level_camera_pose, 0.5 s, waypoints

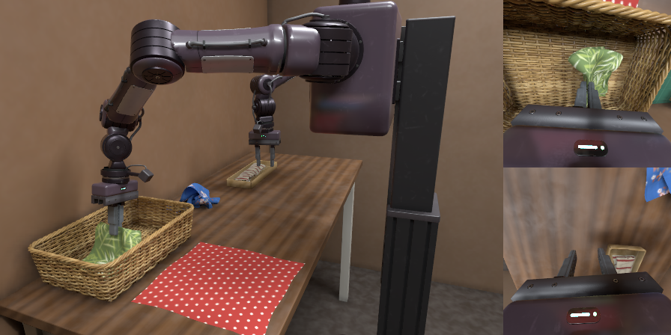R 41 371 1299, 0 100 0, -97 0 23, 40. L -350 398 824, -7 98 -18, -38 -19 -90, 3. Base. Camera 489, -1 29 96, 100 3 0
R510593575500600500403500523040 L412600456493598482462481410003 B500500500

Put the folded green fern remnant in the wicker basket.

L415608463491597477462476411003
